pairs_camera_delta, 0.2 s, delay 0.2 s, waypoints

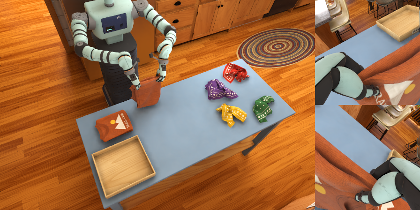R -126 -118 1330, 5 39 92, 43 82 -37, 5, tips 12 26 106, 19 44 106, 3 43 105. L -3 -165 1372, -43 54 72, -42 -83 37, 3, tips 12 -28 106, 16 -44 106, 3 -43 106. Base. Camera 2098, 3 -57 -82

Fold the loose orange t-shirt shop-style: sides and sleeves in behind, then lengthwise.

R: position x=+4 y=-1 z=-13 rotation rx=-2.5 ry=+1.7 rz=-0.1 grip=-5 thumb thumb_x=+1 thumb_y=+18 thumb_z=-6 index index_x=-1 index_y=-8 index_z=-3 middle middle_x=+1 middle_y=-4 middle_z=-2 | L: position x=+4 y=+1 z=-14 rotation rx=-2.6 ry=+1.7 rz=-0.1 grip=-3 thumb thumb_x=+2 thumb_y=-18 thumb_z=-6 index index_x=+0 index_y=+11 index_z=-4 middle middle_x=+1 middle_y=+7 middle_z=-3 | base forward=+0 left=+0 turn_left=+0.0
